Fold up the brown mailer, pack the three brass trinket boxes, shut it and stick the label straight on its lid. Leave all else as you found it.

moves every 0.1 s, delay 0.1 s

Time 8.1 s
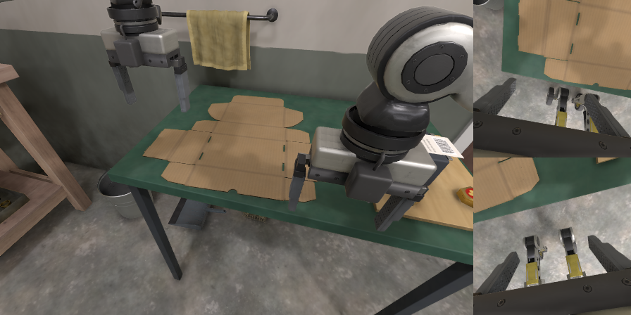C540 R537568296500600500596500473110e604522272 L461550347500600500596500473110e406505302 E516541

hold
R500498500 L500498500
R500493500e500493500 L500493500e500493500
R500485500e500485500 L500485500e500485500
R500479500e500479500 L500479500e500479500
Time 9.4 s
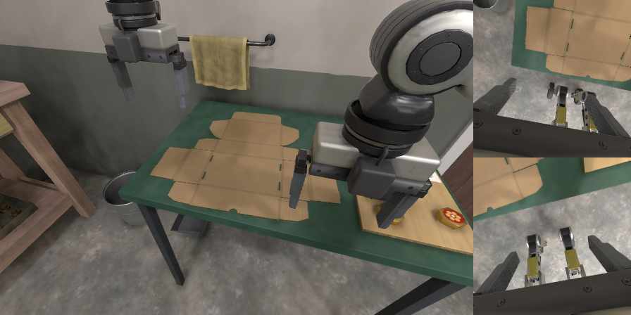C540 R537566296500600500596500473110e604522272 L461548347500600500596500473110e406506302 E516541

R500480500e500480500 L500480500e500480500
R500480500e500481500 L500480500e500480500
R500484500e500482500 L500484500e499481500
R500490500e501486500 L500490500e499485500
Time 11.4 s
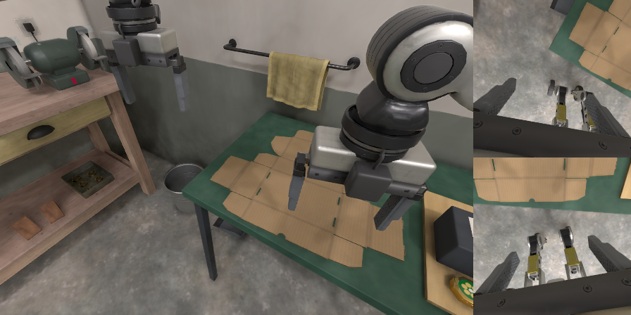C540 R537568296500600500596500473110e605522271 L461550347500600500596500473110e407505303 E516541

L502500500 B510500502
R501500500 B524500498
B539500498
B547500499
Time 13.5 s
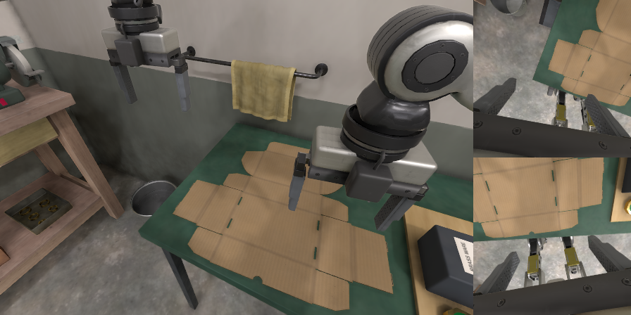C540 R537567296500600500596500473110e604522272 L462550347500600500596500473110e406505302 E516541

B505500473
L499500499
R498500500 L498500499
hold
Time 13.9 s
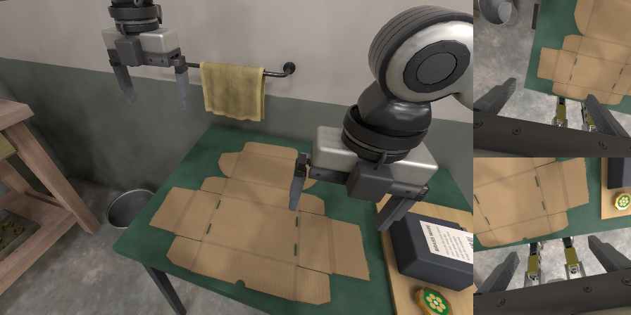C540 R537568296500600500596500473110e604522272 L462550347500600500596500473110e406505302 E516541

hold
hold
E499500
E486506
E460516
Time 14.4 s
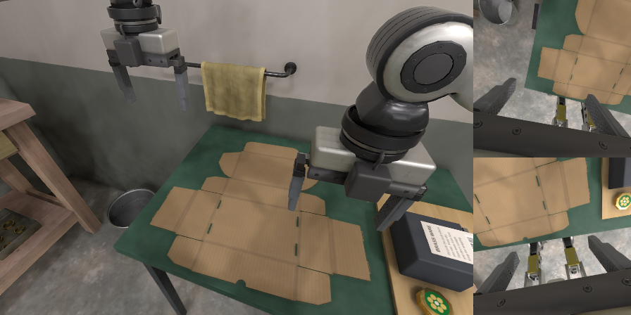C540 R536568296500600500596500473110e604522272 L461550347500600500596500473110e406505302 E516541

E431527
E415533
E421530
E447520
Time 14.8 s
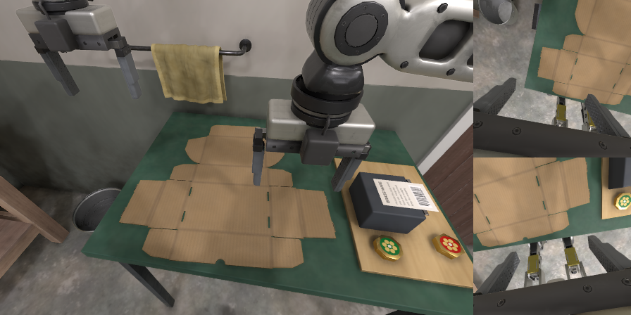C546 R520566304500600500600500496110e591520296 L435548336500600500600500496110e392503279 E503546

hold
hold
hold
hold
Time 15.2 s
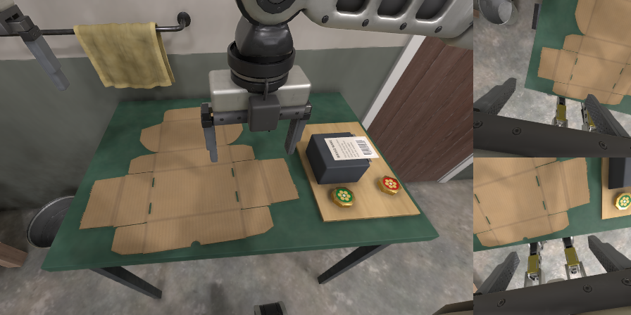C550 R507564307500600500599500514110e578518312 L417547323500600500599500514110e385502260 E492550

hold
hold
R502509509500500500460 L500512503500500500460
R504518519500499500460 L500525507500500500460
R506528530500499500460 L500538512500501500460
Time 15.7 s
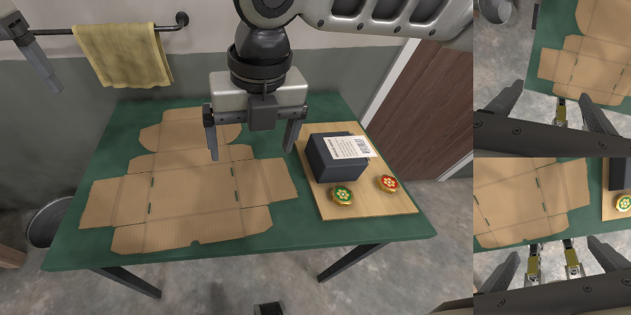C550 R507567309500600500599500514092e578519312 L417550324500600500599500514074e385503260 E492550

R508534536500499500460 L501546514500501500460
R509537539500498500460 L501550515500501500460
R509537540500498500463 L501551515500501500470e504515514
R508537540501498500500 L501550515e506515515
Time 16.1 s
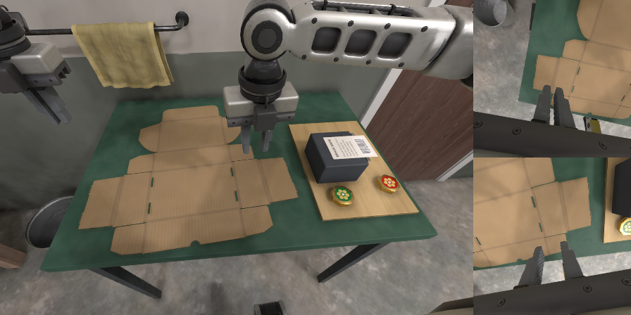C550 R510582325500600499599500517012e581528312 L417570330500600499599500513000e385509265 E492550

R508537539 L500550514e507517516
R508536539501499500500 L501550514501501500500
R508536539501498500500 L501550515
R508537539 L500550515500501500500
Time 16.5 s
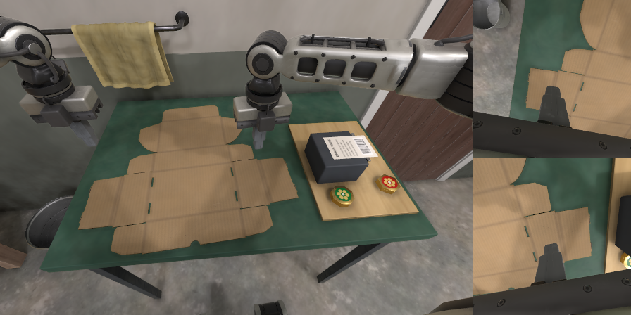C550 R514598342500600500598500519000e580535312 L418592336500600500599500512000e388517272 E492550

R508536538500499500500 L500549514
R506529532500499500500e483511503 L501540512
R504521524501499501500 L501529509
R502511513 L500515505
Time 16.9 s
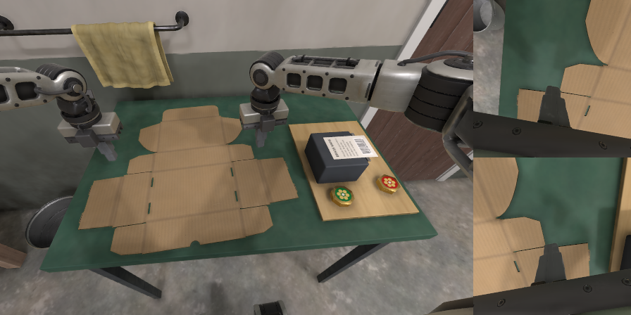C550 R517612356500600499598500521000e573542313 L418611342500600499599500511000e394527279 E492550

L500505501501501500500
hold
hold
hold
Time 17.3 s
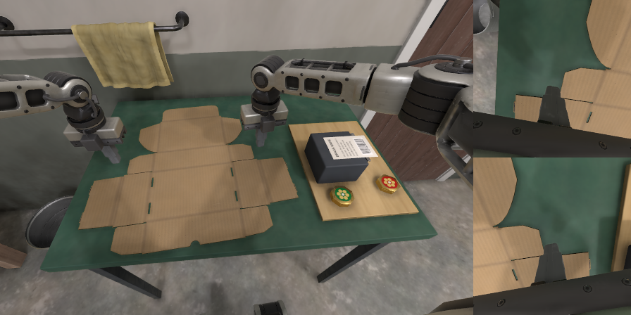C550 R518614359500600500598500521000e572543313 L418614342500600500599500510000e395530280 E492550

hold
R500508501 L500508501
R499516501 L501516501
R498519500 L502519501
R498517500 L501517500
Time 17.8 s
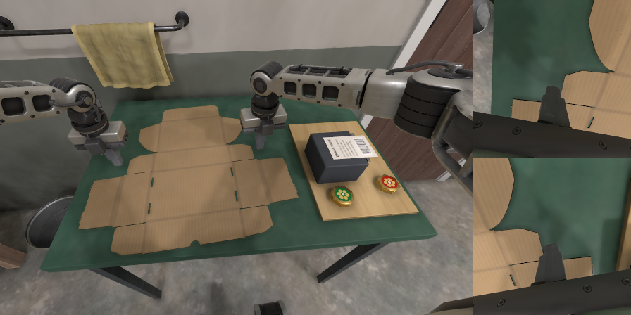C550 R517618359500600500598500521000e571545313 L418618343500600500599500510000e396532281 E492550

R499512500 L501512500
R499507500 L501508500
R500503500
hold
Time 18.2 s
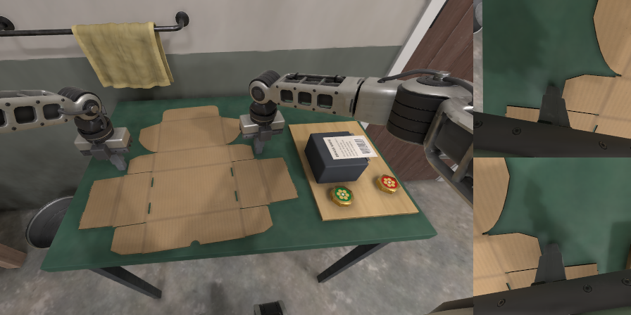C550 R517622359500600500598500521000e569548313 L418622343500600500599500511000e397535282 E492550

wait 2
R499502500 L500501501
R495501500 L505501502
R491501499 L509501502
R491499499 L508499502
R495498499501500500500 L503497501501500500500
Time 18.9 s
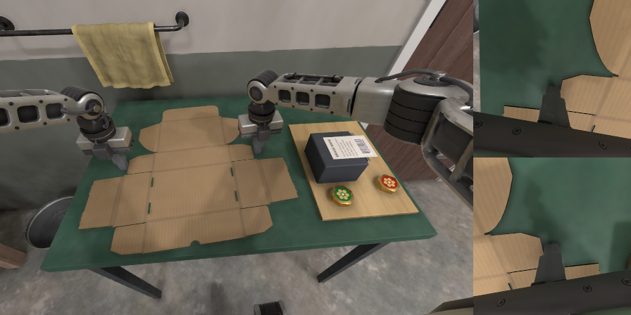C550 R516622359500600500598500521000e568548313 L420622343500600500599500511000e398535283 E492550

R497495499508500502500 L502495501508500501500e492489494
R497492499515499504500e524491497 L502492501515500501500
R496491499518500505500 L504491500518499501500
R495491499517502504500 L504492500518498501500
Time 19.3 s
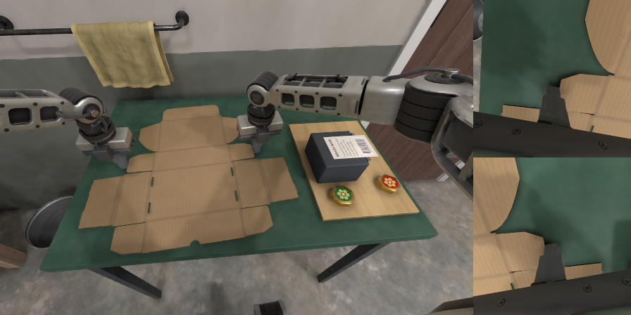C550 R515620359499599511598499521000e573546312 L420620343498599511599501511000e395531280 E492550

R495492498510506503500 L505493500512495500500
R495492498503508502500 L505492500503492499500
R495491499493506500500 L506490501493493498500
R493489499485502499500 L507488501486497497500
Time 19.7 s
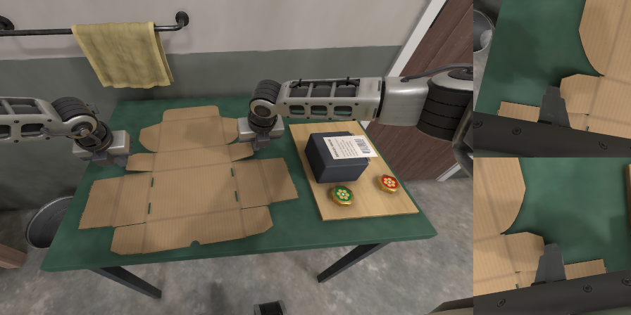C550 R514617358497596527599499513000e577544312 L421617343494596526598501519000e391528276 E492550

R491487499482500499500 L509487501483500495500
R488487497482500499500 L511488501483501495500
R482486496489497500500 L518487503489503497500
R474486496496494501500 L526486505495505498500
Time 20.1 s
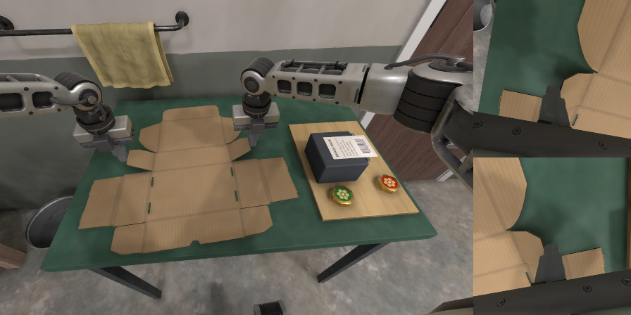C550 R512612358501600504599499511000e568543314 L424612344498600504598501521000e397528282 E492550

R465490495498496504500 L536490506499504496500
R461497494498499506500e477500502 L539498506501502494500
R465504494499500507500 L535505505502500493500
R472512495500500507500 L528512504501500493500
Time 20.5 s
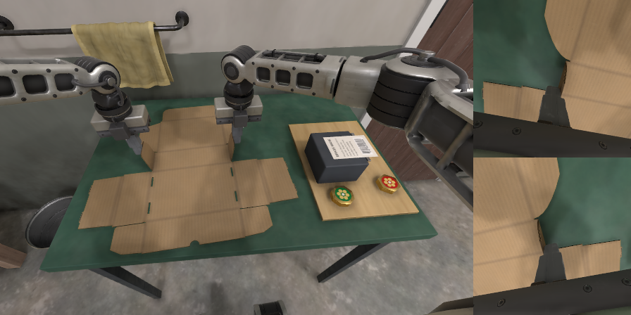C550 R499608356496600499599504516000e559542315 L437608346504600500599496516000e402527286 E492550

R480519497499500507500 L520518504501500493500
R486522498499500507500 L514521503501500492500
R493519499499500507500 L507519501501500492500
R497515500499500506500 L502515500501500494500
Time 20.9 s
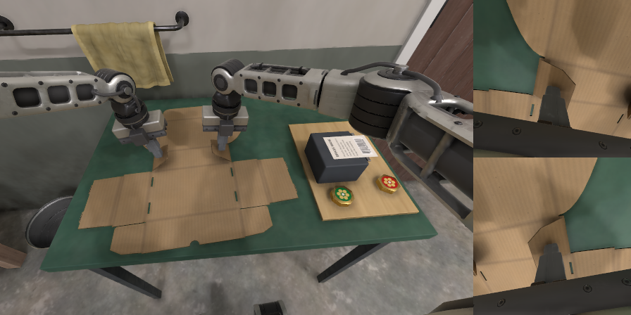C550 R489615354486599498598515516000e554547314 L447615347514599502598485516000e405533288 E492550

R500510501500500504500 L500510500501500496500
R500505500500500501500 L500505500501500499500
R502492500500500497500 L498492500500500503500e502490503
R506479501501500494500 L494479500499500506500
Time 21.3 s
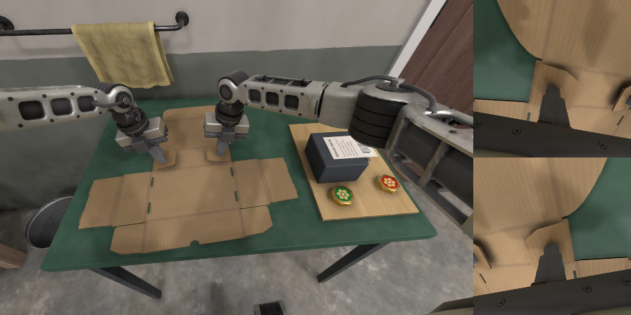C550 R488619354480598497597521515000e556551313 L447619347521598503597479516000e404537287 E492550

R512471502502500493500 L488471499499500508500
R518470503501500491500e506477504 L482470497498500509500
R519469503501500490500e504474504 L481469496498500510500
R520471500501500490500 L481471494498500510500
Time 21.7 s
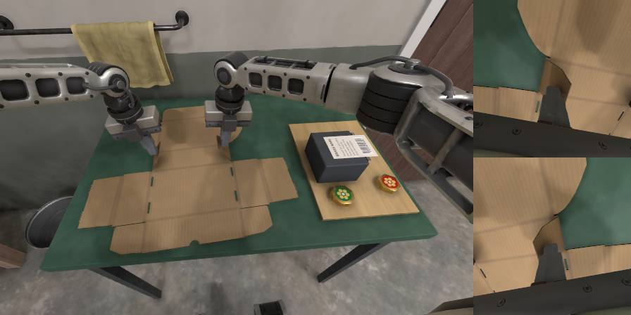C550 R493608355490599499598510516000e557543315 L443608347510600501598490516000e404528287 E492550

R525484486501500493500 L481484480499500507500
R529498472 L481498464
R529507463 L484507455
R525510460500501500500 L488510454500499500500
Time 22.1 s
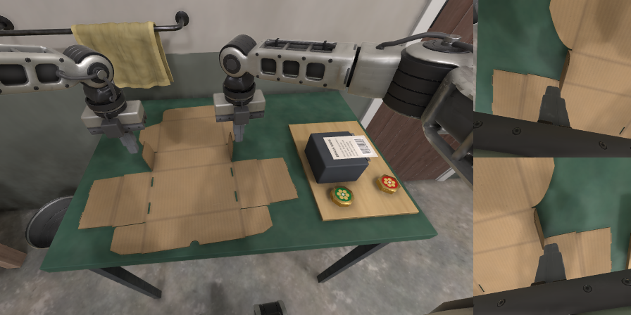C550 R504601349500600500599500516000e566538315 L434601338500600500599500516000e397521282 E492550

R523513458 L491512454
R521514458499502500500e530504489 L493514454499498500500e479500474
R521515458e527504489 L493515453499498500500e480503474
R520515458499502500500e526505488 L493515454e479512471
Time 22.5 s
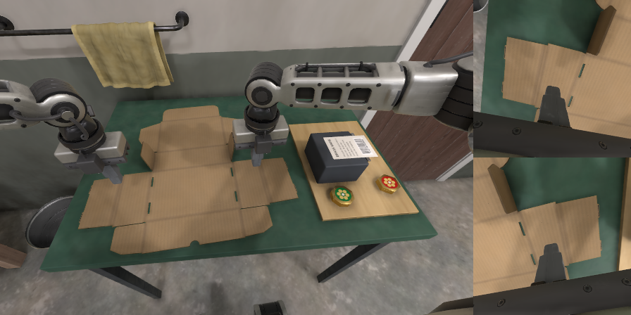C550 R514606332500600501599500514000e582540311 L430606318500600500598500518000e386521270 E492550

R520515457 L493515454500498500500e480516468
R520514459500501500500 L494514455e482516467
R517511466500501500500 L495511462499499500500e486515471
R513508475499501500500 L496508472499499500500e490510478
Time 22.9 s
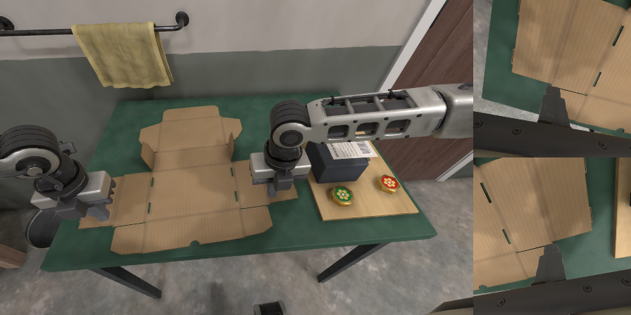C550 R523613314500600501599500512000e593542305 L427613298500600501598500520000e378527256 E492550

R506505487 L498505486
R502502496 L499502495
hold
hold
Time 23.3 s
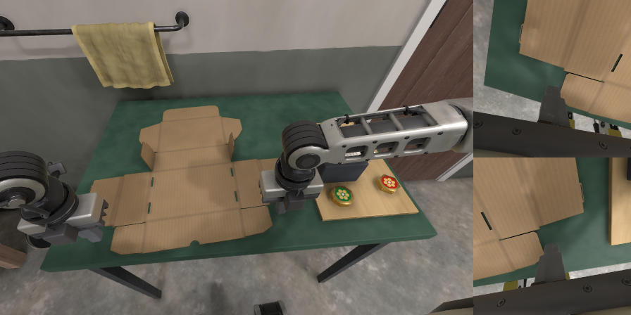C550 R526615307500600500599500511000e596544302 L426615290500600500598500521000e375529250 E492550

R499510500 L500510501
R498520499 L501520501
R498519499500501500500 L501519501
R497512500 L502512501
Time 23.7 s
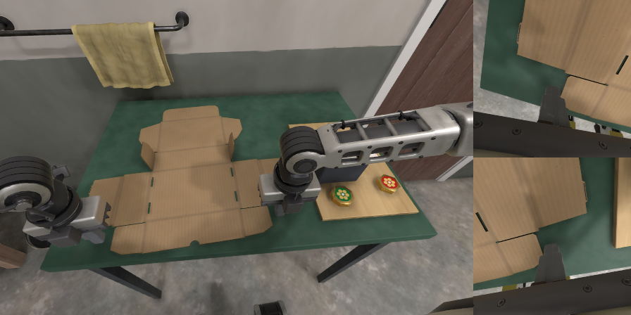C550 R526619307500600500599500511000e596546303 L426619291500600500598500521000e376531252 E492550

R494506499 L506505501
R491501499 L509501501
R491499499 L508499502
R496498499499500500500 L504497501499500499500
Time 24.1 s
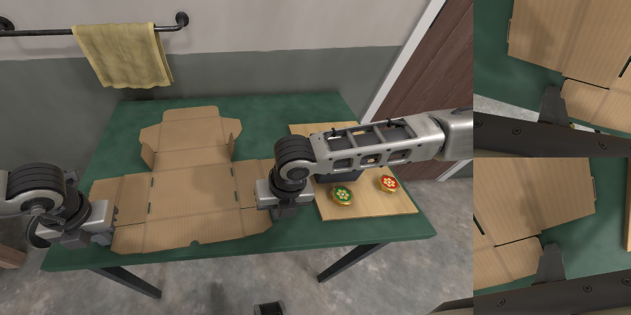C550 R524622306500600500599500510000e593548304 L428622291499600500598501521000e377532255 E492550

R498495500493500500500 L502495501493500498500
R497492500485499499500 L502492501486501496500
R496491500482499499500 L503492501482501495500
R495491499482498500500 L504492501483502495500
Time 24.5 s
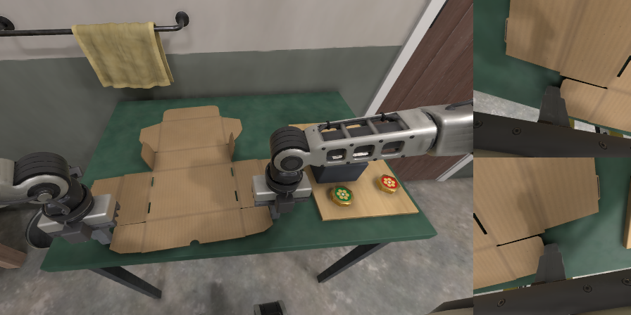C550 R523620306502599489599499511000e591547305 L429620291501599489598501521000e378532258 E492550

R495492499488494500500 L505492501489506497500
R495492500497491501500 L505492501497509498500e505495509
R494490500507493502500 L506490501507507500500
R493488500515497504500 L507488502515503501500
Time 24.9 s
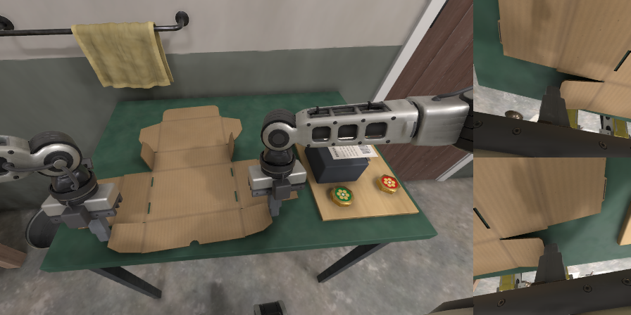C550 R523617306506596474598499518000e588547307 L429617291503596473599501513000e381530263 E492550

R492487499518499505500e506490499 L509488502519500501500
R489487498517500505500e502491501 L511488502518499500500
R482487497510503503500 L518486502511497500500
R475486495503505502500 L526486503504496499500
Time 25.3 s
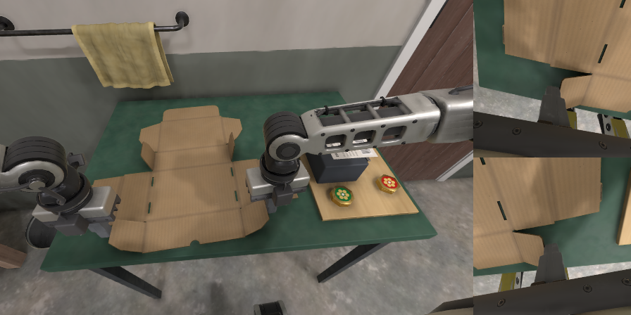C550 R520612306502600497598499521000e590543307 L432612292499600496599501511000e378528257 E492550

R466490494500503504500 L535491504501497496500
R462497494499501506500 L538497506500499494500
R465504494499500507500 L535504505501500493500e512503521
R472512495499500507500 L528512504501500492500e511506516
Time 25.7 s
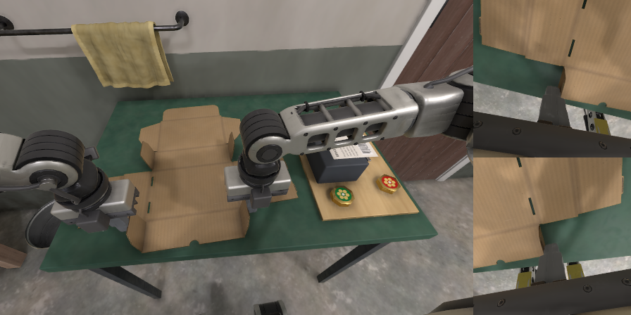C550 R507608304496600500599504516000e580544311 L445608294503600500599496515000e382527265 E492550

R480519497499500508500 L520518503501500492500
R486521498499500508500 L513521502501500493500
R493519499499500507500 L507519501501500493500
R498515499499500506500 L503515501501500493500
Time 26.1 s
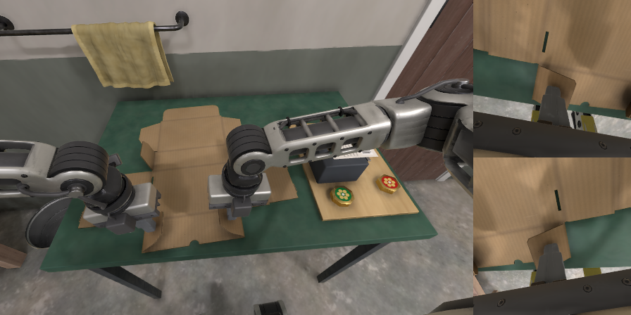C550 R497615302485599498598515516000e576550310 L455615295514599502598486515000e385531270 E492550

R499510500499500504500 L501510501
hold
R502492501500500498500 L498492499500500503500
R506479501501500494500e495483507 L494479499499500506500
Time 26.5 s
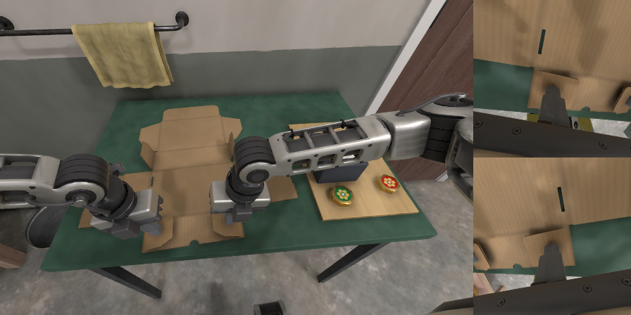C550 R496619302480598497597521515000e578553309 L456619296520598503597479515000e385535268 E492550

R512472502502500492500 L488472498499500508500
R518470503502500491500 L482470497499500509500
R520469503501500490500 L480469497498500510500
R517471503501499489540 L484471497498500510500
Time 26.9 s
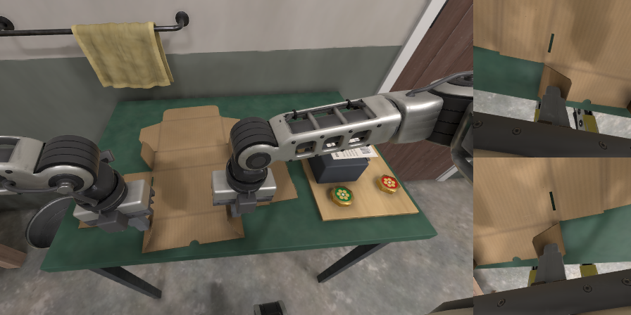C550 R501609303490599499598510516000e578545311 L451609295510600502598490516000e384528267 E492550

R509479508501492493540 L501481496499500507500
R501487515501483497540 L519492495
R497491523500474499530 L534499493e522496529
R494490530500469500500 L542501491e531498535
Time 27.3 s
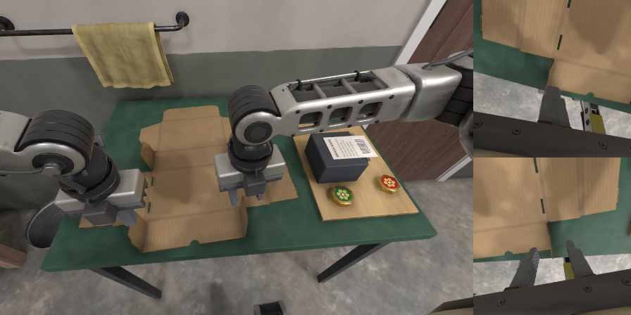C550 R506599307500600500596500528044e577539313 L451600293500600500599500516000e386523270 E492550

R492493536500468500500 L546504491501500500500e537502537
R491496541500470500500 L547508491502500500500
R490499545500471500500 L546510491502500500500
R490500546500472500500e483496504 L546510491502500499500
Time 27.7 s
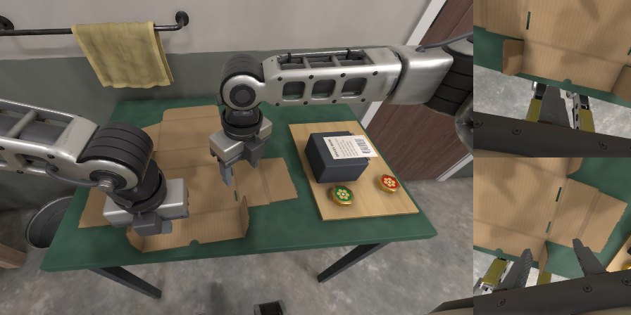C550 R502596322500600500574500567064e574535314 L470602289499600502599501516000e402524286 E492550

R489500547501473500500e479497504 L545511492502500499500
R489500547501473500500e475498504 L545511495502500500500
R490502547500473500500e472501503 L546511500
R490501546501474501500e469501503 L545510503
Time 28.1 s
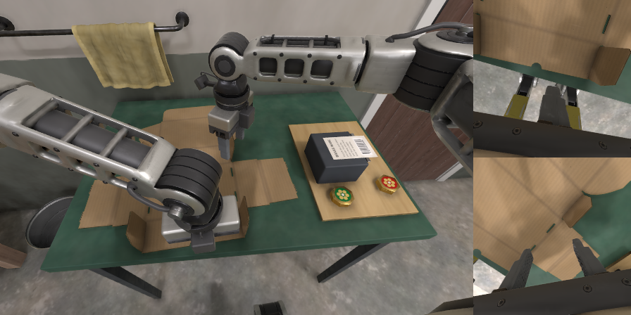C550 R498596342501600499541500591064e564535316 L490607286499600504599500516000e423529297 E492550

R491501538501478501500 L537508504
R493501528501483500500 L527507504
R496501515501490500500 L514504503
R499500505 L505501502
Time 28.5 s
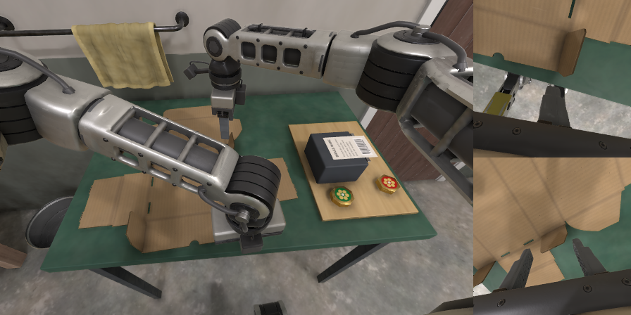C550 R494596358500600499510501599064e552535316 L506610288499600505599501516000e439534300 E492550

R500500501
hold
R500502500
R500510500 L499501501
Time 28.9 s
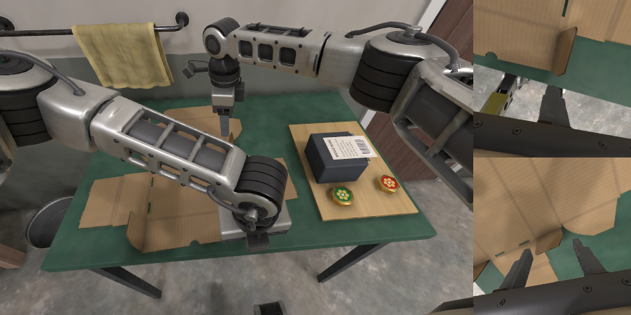C550 R494597359500600500507500600064e551535316 L507611288499600505599500516000e440534300 E492550

R500520500 L499502502
R500530499 L500503504501500500500
R500533498 L500504504
R500527498 L500503504
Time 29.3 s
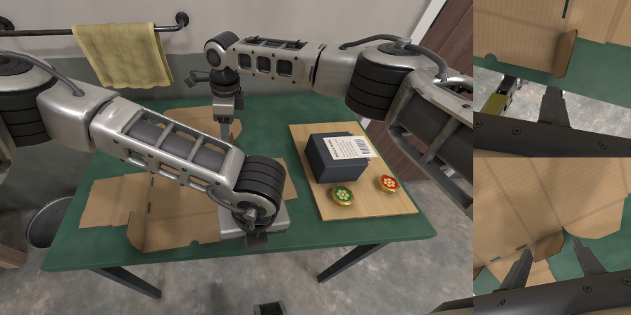C550 R494604359500600500507500600064e550540315 L507611289499600505599500516000e440535300 E492550

R501516498 L500502504501500500500
R501507494 L500502506504500501500
R501502490 L499501508508500501500
R502497491e508496502 L498497509508500501500
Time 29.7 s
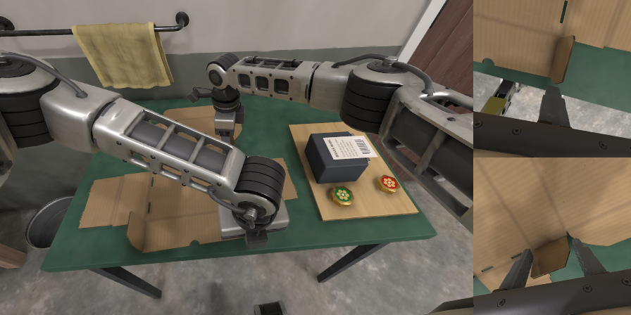C550 R494612358500600500507500600064e551544315 L507613291499600508599500516000e441535300 E492550

R502493491e509492502 L498494509507500501500
R502490488 L498491512509500501500
R502488485499501500500 L498489516512500502500
R502488481498502499500 L497488520514500503500
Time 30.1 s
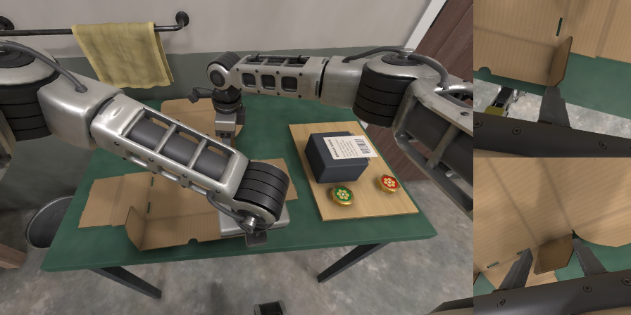C550 R495609354500600501507499600065e555541315 L506610294498598519599500515000e442532300 E492550

R502489477498504499500 L496490522516499503500
R502491474498506500500 L496493524517499503500
R502495473498507500500 L496495524518500503500
R503499473497506499500 L495497524516500502500
